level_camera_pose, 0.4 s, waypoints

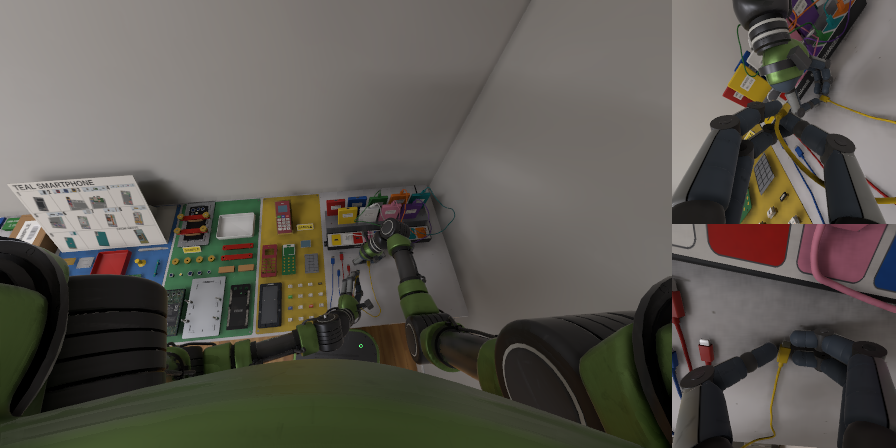R 129 950 337, 0 100 1, 93 -1 36, 13, tips 0 -15 129, 12 15 131, -12 15 131. L 67 831 236, 22 29 93, 53 77 -37, 0, tips 0 4 142, 12 -10 146, -12 6 142. Base. Head 3 62. Camera 953, 0 88 47, 100 0 0
R532737334500600501593499536013t500500500i500500500m500500500 L517708309522529593553577463000t500500500i500500500m500500500 B500500500 E500500

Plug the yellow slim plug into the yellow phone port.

R532738334500600501593499536002t500506500i500494500m500494500 Lt500470478i500530482m500518487
